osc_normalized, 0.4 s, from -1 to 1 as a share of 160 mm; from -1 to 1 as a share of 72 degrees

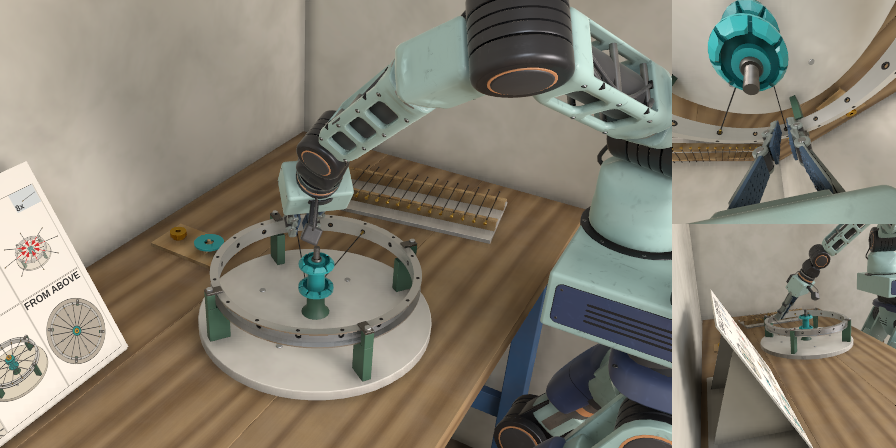R 519 69 106, 43 -43 -79, 71 71 0, 13. Base. Camera -59 972 752, 42 -75 -51, -86 -51 3

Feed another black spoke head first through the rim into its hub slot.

[0.026, -0.024, -0.164, -0.005, -0.006, 0.002, 0.81, 0.000, 0.000, 0.000]
